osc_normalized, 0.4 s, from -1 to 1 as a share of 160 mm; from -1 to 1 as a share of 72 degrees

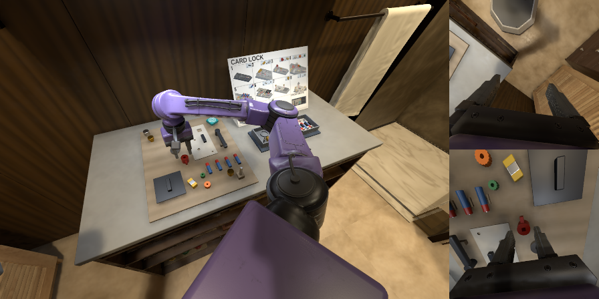R 468 -289 61, 0 0 -100, 49 87 0, 40. L 408 191 228, 0 0 -100, 0 100 0, 94. Base. Head -53 49. Camera 97 -62 549, 39 -52 -76, -80 -60 0

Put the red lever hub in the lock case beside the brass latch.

[-0.004, 0.001, -0.131, 0.000, 0.000, -0.008, 0.14, 0.000, 0.000, 0.000, 0.000, 0.000, 0.000, -1.00, 0.000, 0.000, 0.000, 0.000, 0.000]
